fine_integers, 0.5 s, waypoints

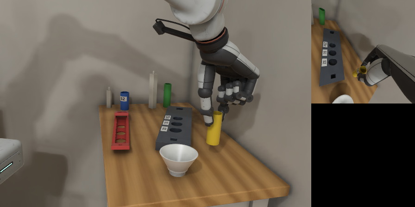R 674 228 106, -1 0 -100, 64 77 0, 13, tips 21 42 176, 22 90 177, 9 62 97, -14 57 86, -30 57 78. Camera 597 -385 313, -11 95 -29, 99 13 4
67389,22780,10575,-10654,-29488,2,1273,2147,4194,17600,2223,8980,17733,882,6215,9705,-1386,5749,8598,-3003,5705,7776

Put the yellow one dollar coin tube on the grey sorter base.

59954,32343,14571,-10827,-29452,43,0,2246,5462,17300,2372,7794,17408,889,6222,9041,-1379,5896,8090,-3052,5885,7280
